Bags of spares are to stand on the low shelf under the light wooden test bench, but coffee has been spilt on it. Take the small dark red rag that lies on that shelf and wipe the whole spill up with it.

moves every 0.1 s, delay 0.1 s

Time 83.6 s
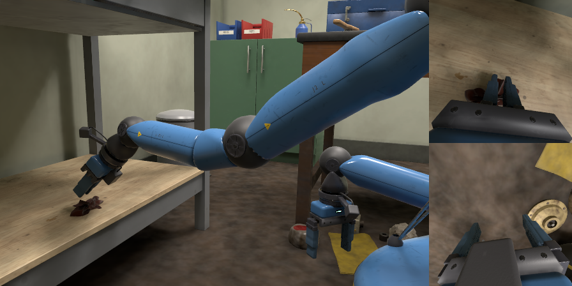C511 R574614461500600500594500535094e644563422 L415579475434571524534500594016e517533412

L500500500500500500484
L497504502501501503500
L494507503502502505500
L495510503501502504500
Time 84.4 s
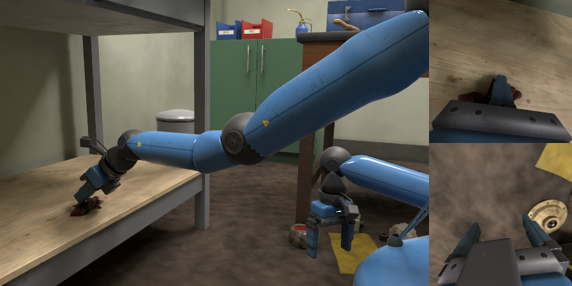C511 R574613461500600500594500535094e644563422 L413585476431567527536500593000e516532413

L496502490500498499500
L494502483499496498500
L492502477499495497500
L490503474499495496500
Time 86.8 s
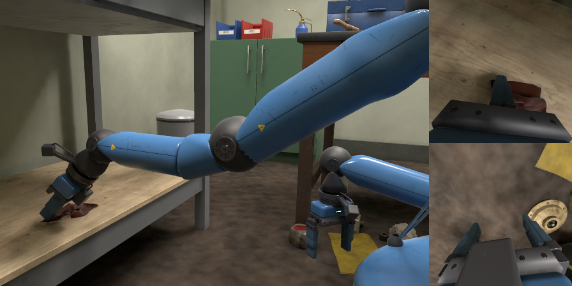C511 R574613461500600500594500535094e644563422 L404586451435575513520500598000e511533404

L505502508500501500500
L504502508500501500500
L503502509500502500500
L503502509
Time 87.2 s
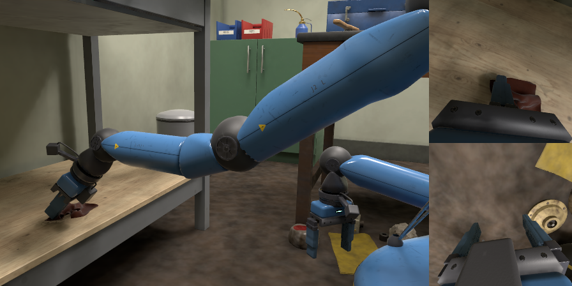C511 R574613461500600500594500535094e644563422 L405585454434574515522500598000e512533405

L503502509501501501500
L504502509501501501500
L504502509500502501500
L503502510
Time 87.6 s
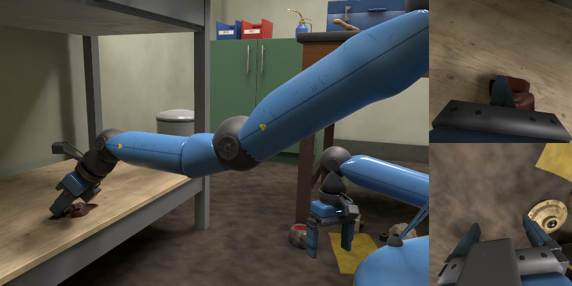C511 R574613461500600500594500535094e644563422 L406585458433573516524500597000e513533406

L504502510500501500500
L505502512501502501500
L506502514501503501500
L508502519500504501500
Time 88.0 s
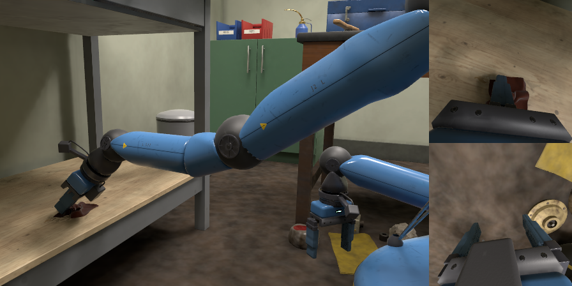C511 R574613461500600500594500535094e644563422 L408585463432571519526500596000e514533408

L511502524500505501500
L512502526501505502500
L512501525501505502500
L510501521501504501500
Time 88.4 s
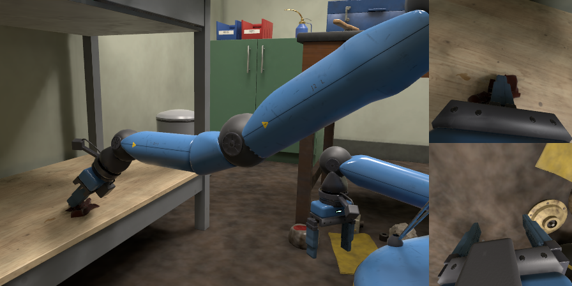C511 R574613461500600500594500535094e644563422 L412585472432569523532500595000e516532412

L507501515501503501500
L505501508
L502501503
L501501501500501499500
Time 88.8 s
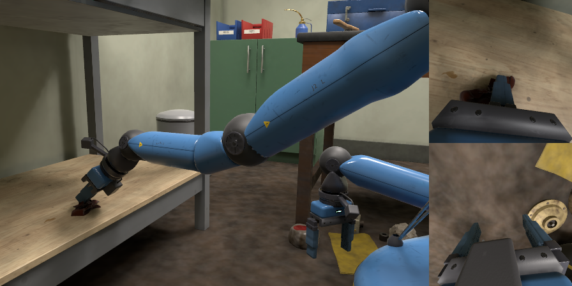C511 R574613461500600500594500535094e644563422 L414585476431568525535500594000e517532413

hold
hold
L500493501500500500500
L499486501500500501524
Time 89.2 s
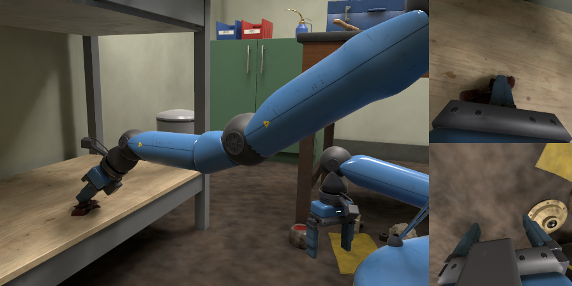C511 R574614461500600500594500535094e644563422 L414584477432569526536500593000e517533413

L499484499
L499486498500500499500
L499491498
L499496499
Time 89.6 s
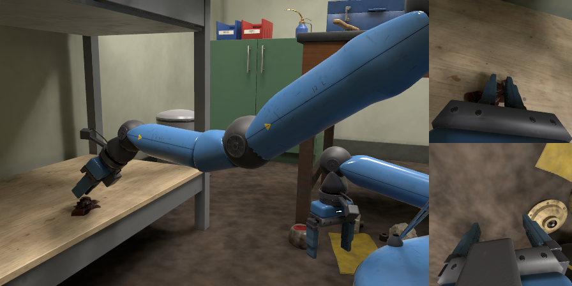C511 R574613461500600500594500535094e644563422 L414579476432569526536500593024e517533412

hold
hold
hold
hold
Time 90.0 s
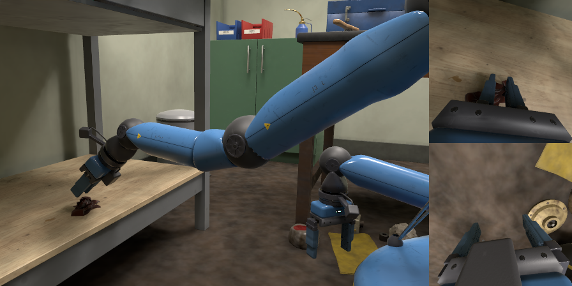C511 R574613461500600500594500535094e644563422 L414579476432569526535500593024e517533412

L496504497500499501497
L494508494501499501497
L496512495
L499513498
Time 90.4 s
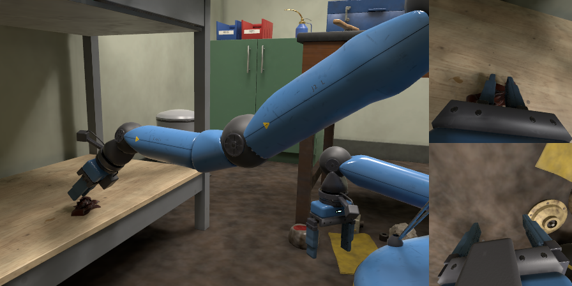C511 R574613461500600500594500535094e644563422 L412583474431568526535499594021e516533411

L500509500
L500505500
hold
hold
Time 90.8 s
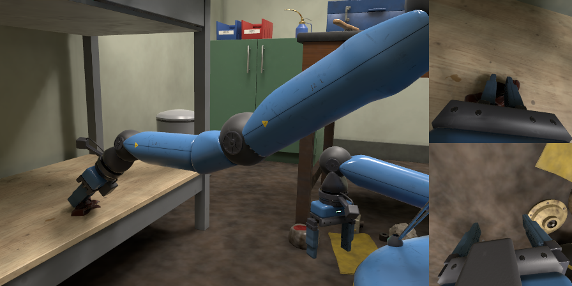C511 R574613461500600500594500535094e644563422 L412585474431568526535499594021e516532412

L501500500500499500490
L501500500500499500490
L500500501500500500490
hold
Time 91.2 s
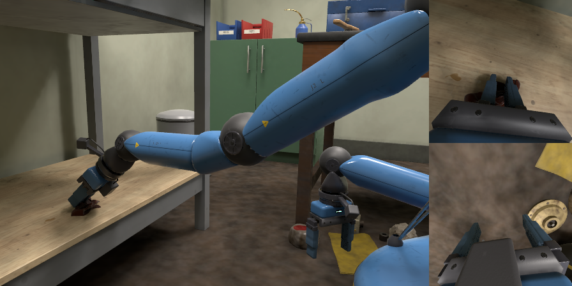C511 R574614461500600500594500535094e644563422 L412585474431568525534499594011e516532412

L500499500500500500494
L500500499500500500494
L500500500500500500495
hold
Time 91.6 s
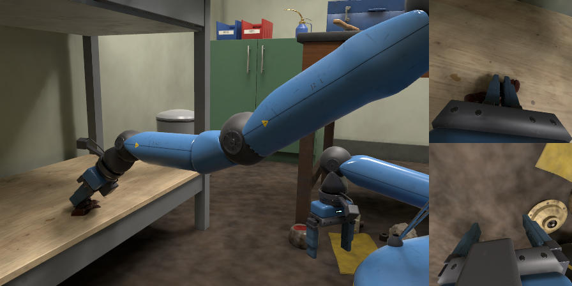C511 R574613461500600500594500535094e644563422 L412585474431568525534499594010e516532412

hold
hold
hold
hold
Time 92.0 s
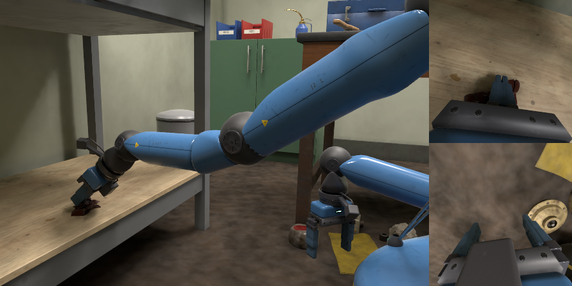C511 R574613461500600500594500535094e644563422 L412585474431568525534499594002e516532412

hold
hold
hold
hold
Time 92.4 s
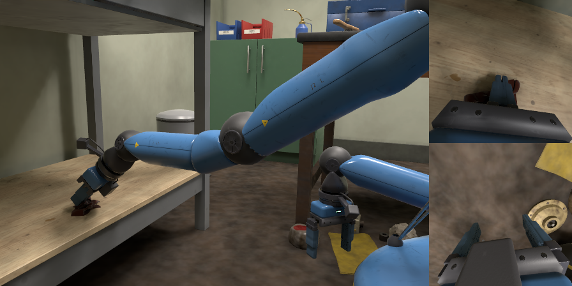C511 R574614461500600500594500535094e644563422 L412585474431568525534499594002e516532412

hold
hold
hold
hold
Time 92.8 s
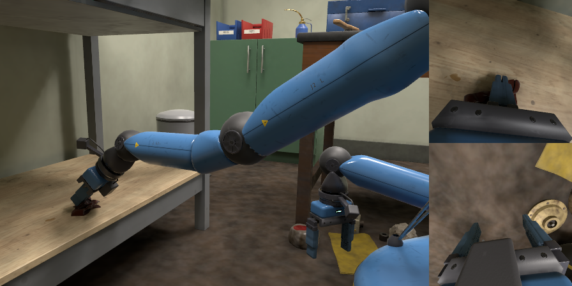C511 R574614461500600500594500535094e644563422 L412585474431568525534499594002e516532412

hold
hold
hold
hold
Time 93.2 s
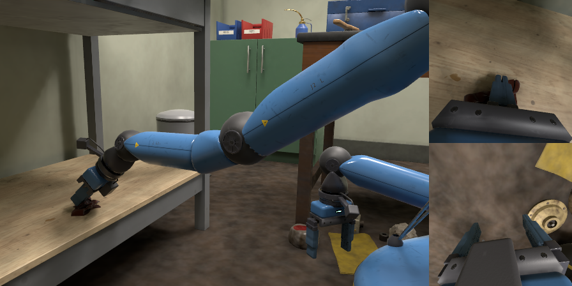C511 R574614461500600500594500535094e644563422 L412585474431568525534499594002e516532412

hold
hold
hold
hold
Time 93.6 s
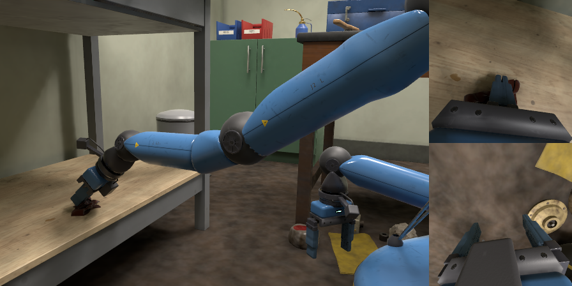C511 R574614461500600500594500535094e644563422 L412585474431568525534499594002e516532412

hold
hold
hold
hold
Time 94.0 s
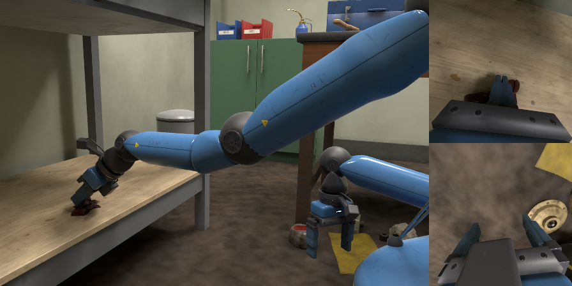C511 R574614461500600500594500535094e644563422 L412585474431568525534499594002e516532412

hold
hold
hold
hold
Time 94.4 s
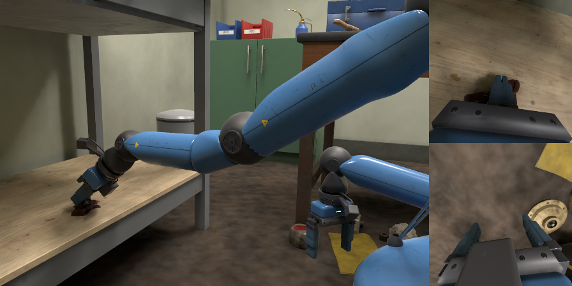C511 R574614461500600500594500535094e644563422 L412585474431568525534499594002e516532412

hold
hold
hold
hold
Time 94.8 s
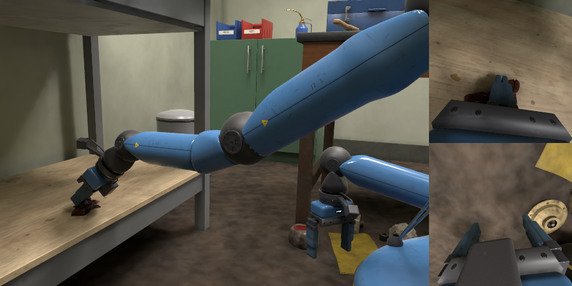C511 R574614461500600500594500535094e644563422 L412585474431568525534499594002e516532412

hold
hold
hold
hold
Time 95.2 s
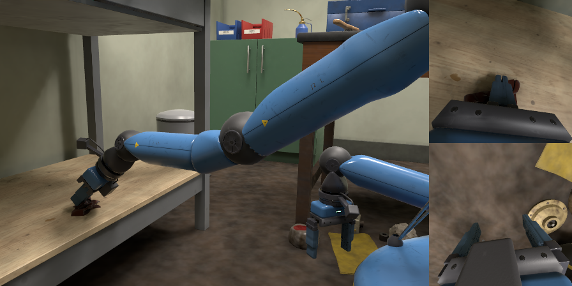C511 R574614461500600500594500535094e644563422 L412585474431568525534499594002e516532412

hold
hold
hold
hold
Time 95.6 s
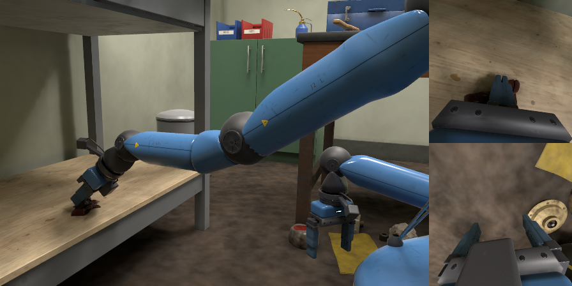C511 R574614461500600500594500535094e644563422 L412585474431568525534499594002e516532412

hold
hold
L500499500
L500494499
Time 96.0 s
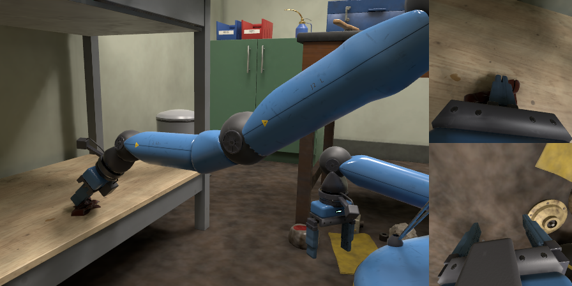C511 R574614461500600500594500535094e644563422 L412585474431568525534499594002e516532412

L500487499500499500500
L499476498500498500495
L499467497500497500500
L497461493500496500500
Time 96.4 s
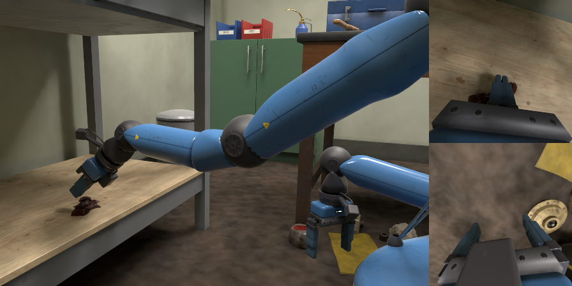C511 R574614461500600500594500535094e644563422 L412575473431568523531499595002e516533411

L495458489500495500500
L492459484500495500500
L491462479499496500500
L488467473499496500500
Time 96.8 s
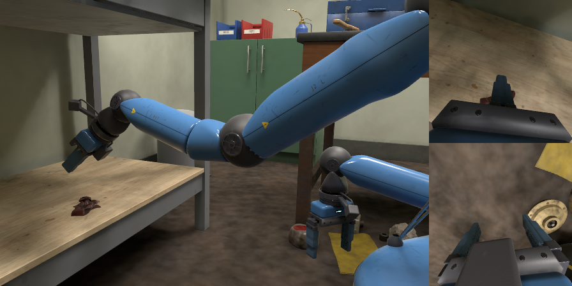C511 R574614461500600500594500535094e644563422 L408556465429568518524500597000e515532410

L486472468500495500500
L484478464500495500500
L483484461500496500500
L483490460500496500500
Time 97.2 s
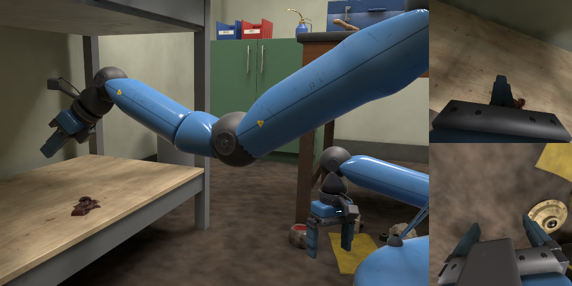C511 R574614461500600500594500535094e644563422 L402548451428568514518500598000e510531405

L483495460500495500500
L484499464500496500500
L487501471500497500500
L492501480
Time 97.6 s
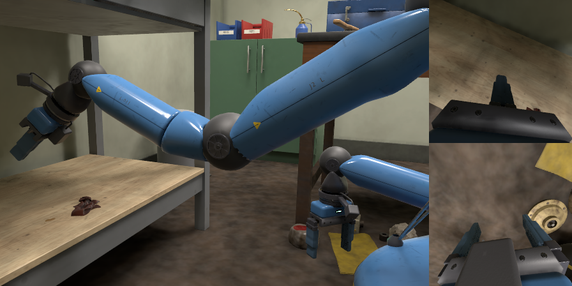C511 R574613461500600500594500535094e644563422 L395547435428568509513500599000e507531398

L495500487500499500500
L498500494500499500500
hold
hold
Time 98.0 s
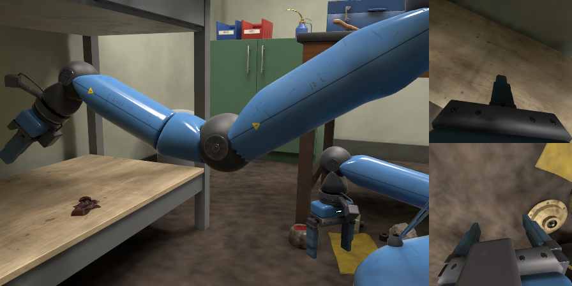C511 R574614461500600500594500535094e644563422 L393547432427568509511500599000e506531397

L503502508500501501519
L507506518500502501500
L512510531500504501500
L516513541500506501500
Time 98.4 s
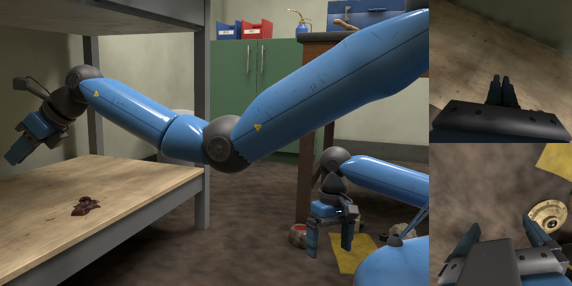C511 R574613461500600500594500535094e644563422 L396549440427567511515500599019e508532400

L518516544500506501500
L518517544500506501500
L518518544501506501500
L518520543501506502500
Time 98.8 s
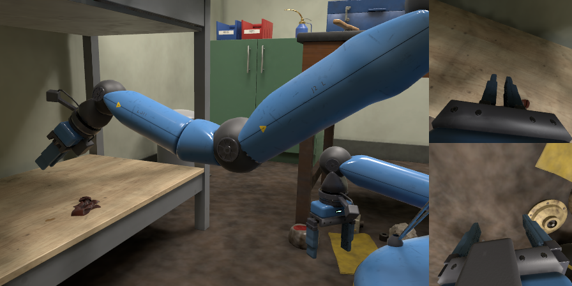C511 R574613461500600500594500535094e644563422 L406558462427566519525500597019e513534407

L517524541500506502500
L516529538500506501500
L513534531501507501500
L510538524501507501500
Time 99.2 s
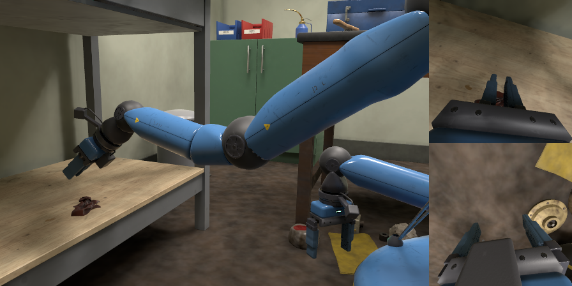C511 R574613461500600500594500535094e644563422 L412570476428565525533500594019e517534412

L506536514501505501500
L503530507501504501500
L501521502500503501500
L500512500
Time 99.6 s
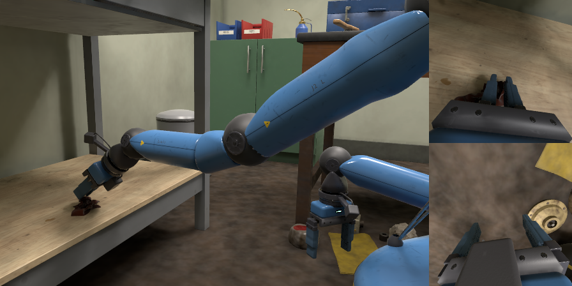C511 R574614461500600500594500535094e644563422 L413583480429563530539500592019e517532413

L500506499
hold
hold
hold
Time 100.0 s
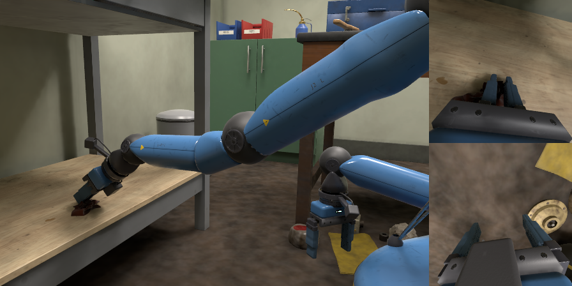C511 R574614461500600500594500535094e644563422 L413585480429563531539500592019e517532414

L500501499500500499490
L500501499500500499490
L500501500500500500490
hold
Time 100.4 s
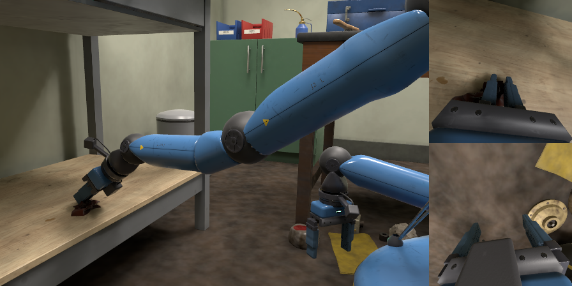C511 R574613461500600500594500535094e644563422 L413585480429563531539499592017e517532414

L501500499499500500492
hold
L500501500
hold
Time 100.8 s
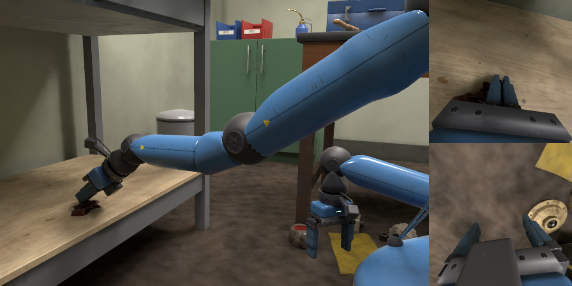C511 R574613461500600500594500535094e644563422 L413585480429563530539500592008e517532414

hold
L500501500500500500495
hold
hold
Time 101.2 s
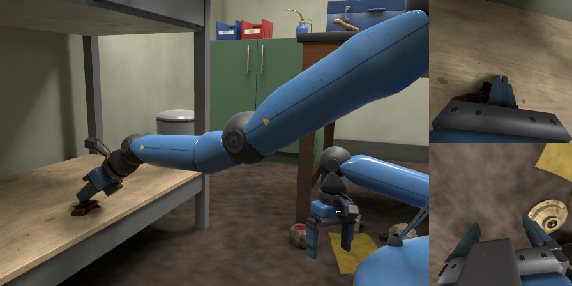C511 R574613461500600500594500535094e644563422 L413585480429563531539500592003e517532414

L500500499
L500496499
L500490500
L499483501
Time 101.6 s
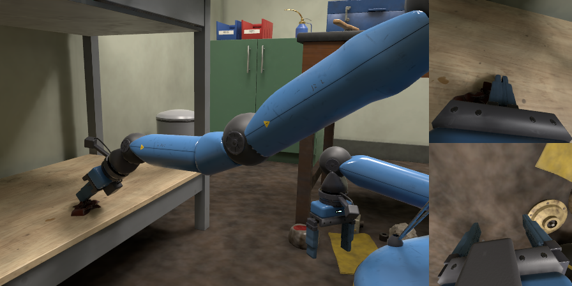C511 R574614461500600500594500535094e644563422 L413583480429563530539500592003e517533413

L500481500
L500488500
hold
hold
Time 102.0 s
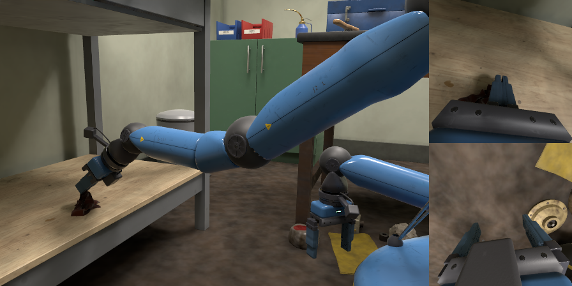C511 R574613461500600500594500535094e644563422 L413578480429563530539500592003e518534413

hold
hold
L500499500
L500498500
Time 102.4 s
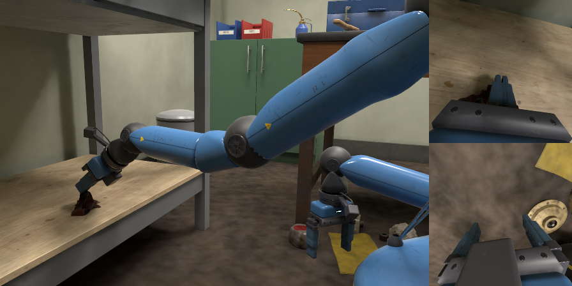C511 R574614461500600500594500535094e644563422 L413578480429563530539500592003e518533413

hold
hold
hold
L500493499
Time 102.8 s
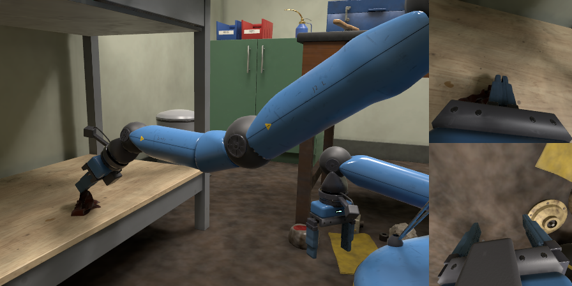C511 R574614461500600500594500535094e644563422 L413578480429563530539500592003e518534413

L499485499500499500500
L498472495500497500500
L496461491500495500500
L493460484500495500500
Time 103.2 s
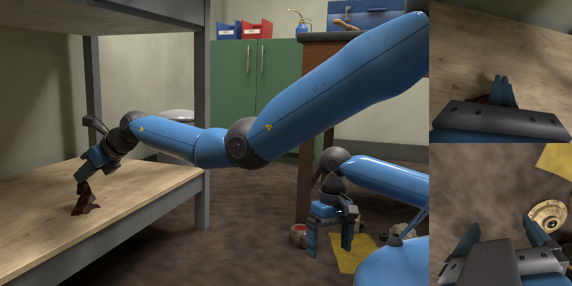C511 R574613461500600500594500535094e644563422 L412564477427563527535500594003e518534412

L490463478500495500500
L488470470500495500500
L486476465500495500500
L484485461500495500500
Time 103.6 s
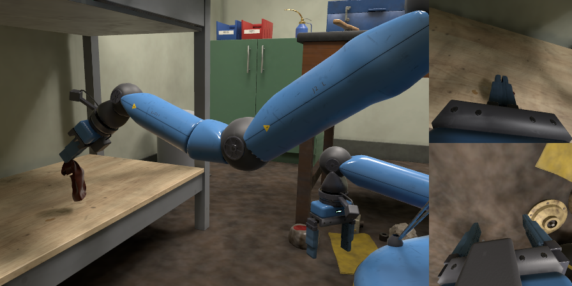C511 R574614461500600500594500535094e644563422 L407553465426563522529500596003e515534408

L483491459500495500500
L482496458500495500500
L483499460500495500500
L486502465499495500500
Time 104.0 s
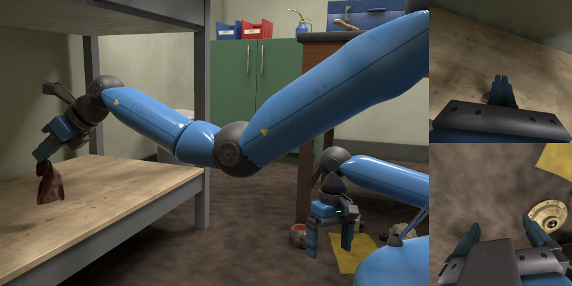C511 R574613461500600500594500535094e644563422 L399551447425563517522499598003e512535401

L489503473499496500500
L492502482500497500500
L496501489
L498500495
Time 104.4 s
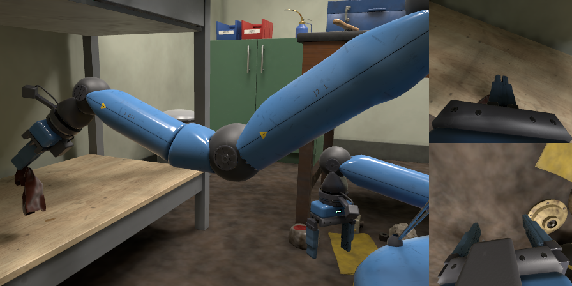C511 R574614461500600500594500535094e644563422 L396552439424564514517500598003e510535398

hold
hold
hold
hold
